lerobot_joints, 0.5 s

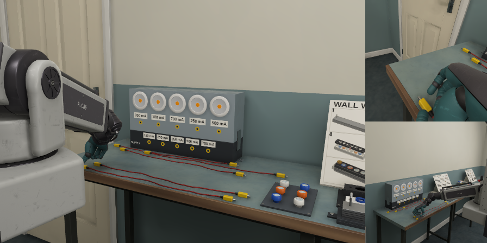R joints -26 71 5 47 -48 -30, 473 360 849, -33 38 -87, 76 65 0, 13, tips 17 25 104, 17 70 105, 6 37 87, -8 31 78, -19 33 70. Torso joints 672. Base. Camera -220 -567 1205, 81 56 -18, 57 -82 1
{"j1.pos": -25.9, "j2.pos": 71.2, "j3.pos": 5.2, "j4.pos": 47.1, "j5.pos": -47.5, "j6.pos": -30.3, "grip.pos": 14, "thumb_x.pos": 17.1, "thumb_y.pos": 25.0, "thumb_z.pos": 103.7, "index_x.pos": 17.4, "index_y.pos": 70.2, "index_z.pos": 105.4, "middle_x.pos": 6.4, "middle_y.pos": 36.7, "middle_z.pos": 86.9, "ring_x.pos": -8.5, "ring_y.pos": 31.3, "ring_z.pos": 78.2, "little_x.pos": -18.5, "little_y.pos": 32.6, "little_z.pos": 70.5, "t1.pos": 671.7, "forward.pos": 0.0, "left.pos": 0.0, "turn_left.pos": 0.0}

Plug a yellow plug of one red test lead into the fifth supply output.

{"j1.pos": -25.6, "j2.pos": 71.0, "j3.pos": 5.8, "j4.pos": 47.2, "j5.pos": -47.5, "j6.pos": -30.7, "grip.pos": 14, "thumb_x.pos": 17.0, "thumb_y.pos": 24.9, "thumb_z.pos": 103.8, "index_x.pos": 17.4, "index_y.pos": 68.7, "index_z.pos": 104.9, "middle_x.pos": 6.4, "middle_y.pos": 36.7, "middle_z.pos": 87.0, "ring_x.pos": -8.5, "ring_y.pos": 31.1, "ring_z.pos": 77.5, "little_x.pos": -18.1, "little_y.pos": 32.9, "little_z.pos": 70.9, "t1.pos": 671.7, "forward.pos": 0.0, "left.pos": -0.2, "turn_left.pos": 0.0}
